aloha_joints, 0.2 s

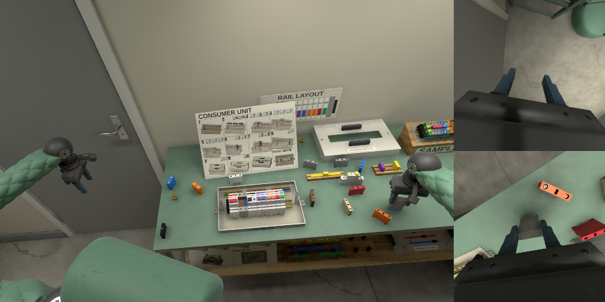R joints 82 83 -86 105 -92 86 24, 650 -625 61, 0 0 -100, 3 100 0, 44. L joints 98 93 -95 121 -89 93 -50, 543 586 133, 0 0 -100, -98 -22 0, 56. Torso joints 621. Camera 9 -181 992, 65 19 -73, 18 -98 -10
[1.715, 1.624, -1.661, 2.108, -1.552, 1.621, -0.867, 0.51, 1.431, 1.456, -1.508, 1.836, -1.608, 1.498, 0.414, 0.40, 0.621]

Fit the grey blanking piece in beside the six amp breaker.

[1.715, 1.623, -1.661, 2.107, -1.552, 1.621, -0.867, 0.51, 1.430, 1.453, -1.507, 1.833, -1.608, 1.498, 0.414, 0.31, 0.621]
